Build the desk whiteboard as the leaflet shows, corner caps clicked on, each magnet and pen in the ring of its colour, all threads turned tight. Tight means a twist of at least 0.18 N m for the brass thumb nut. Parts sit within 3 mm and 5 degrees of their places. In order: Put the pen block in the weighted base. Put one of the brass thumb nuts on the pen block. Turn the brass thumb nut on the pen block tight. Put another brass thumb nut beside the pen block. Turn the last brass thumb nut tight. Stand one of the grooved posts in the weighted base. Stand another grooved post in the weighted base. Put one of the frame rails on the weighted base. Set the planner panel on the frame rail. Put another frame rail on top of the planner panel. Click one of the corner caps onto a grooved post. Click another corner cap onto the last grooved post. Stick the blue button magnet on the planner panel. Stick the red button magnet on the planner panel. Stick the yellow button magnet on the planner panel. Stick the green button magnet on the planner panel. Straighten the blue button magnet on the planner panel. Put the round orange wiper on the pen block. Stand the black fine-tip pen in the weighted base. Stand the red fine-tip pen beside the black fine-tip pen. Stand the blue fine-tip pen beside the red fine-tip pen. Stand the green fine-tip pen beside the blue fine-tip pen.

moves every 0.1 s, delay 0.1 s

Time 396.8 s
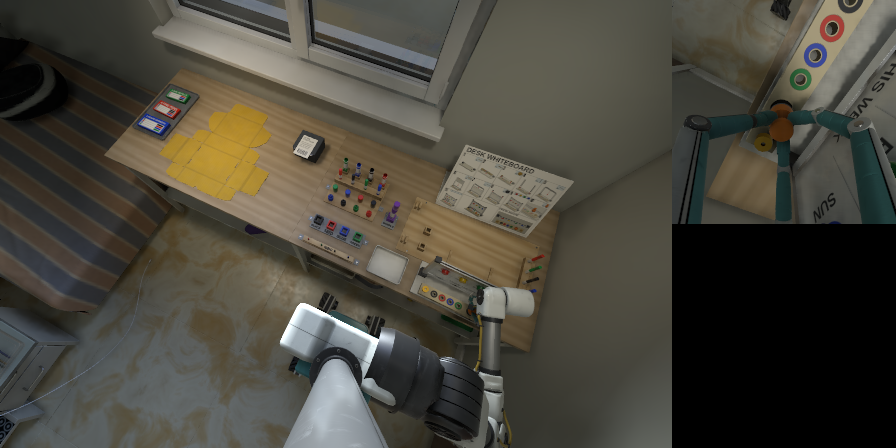C568 R632791279503600501545498589016t500485698i510506699m486507699e594727194

R499501500
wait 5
R500499500
hold
hold
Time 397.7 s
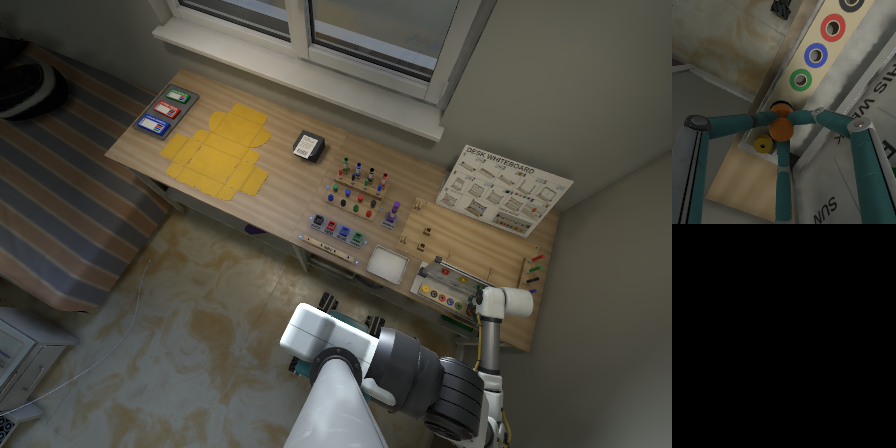C568 R632792279503600501545497589016t500485698i510506699m486507699e594727194

hold
R498500499
R498502499
R498504499t499510497i497500499
R498504500
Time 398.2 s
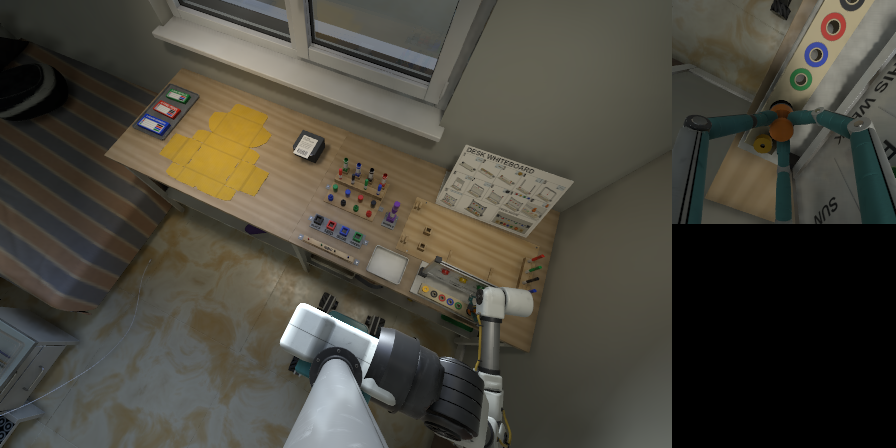C568 R632792279503600501545497589016t500485698i510506699m486507699e594727194

R499504500
R499505500
hold
hold
